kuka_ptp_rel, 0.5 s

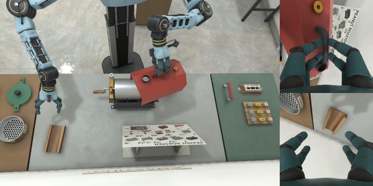R joints 41 79 -71 89 40 -42 -53, 502 -563 1021, 48 -36 -80, 10 93 -36, 79, tips 18 -48 131, 19 47 131, -19 47 131, -19 -47 131. L joints 71 17 -65 102 41 -104 -109, 544 30 1247, 55 5 -83, 83 6 55, 7, tips 19 10 131, 19 -14 131, -19 -14 131, -19 9 131. Torso joints 912. Base. Camera 881 -247 2026, -31 17 -93, 30 95 8

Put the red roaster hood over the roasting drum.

R: PTP_REL {A1 0.05, A2 -0.04, A3 0.03, A4 0.17, A5 -0.13, A6 -0.24, A7 0.11}
R: GRIP(78.4)
L: PTP_REL {A1 -0.81, A2 -7.33, A3 -4.47, A4 -0.62, A5 0.06, A6 6.07, A7 -4.97}
L: GRIP(0.0)
